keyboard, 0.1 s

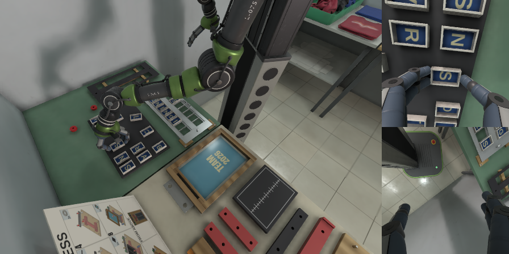R 82 497 902, -21 98 -4, -96 -22 -19, 126, tips 0 -75 146, 12 74 147, -12 74 147. L -293 658 380, 0 100 1, -77 1 -64, 52, tips 0 35 145, 12 -34 147, -12 -34 147. Base. Camera 1534, 3 81 59, 100 -4 0

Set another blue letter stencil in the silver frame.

L> x17 thumb 0 -3 -1 index 0 2 -1 middle 0 2 -1
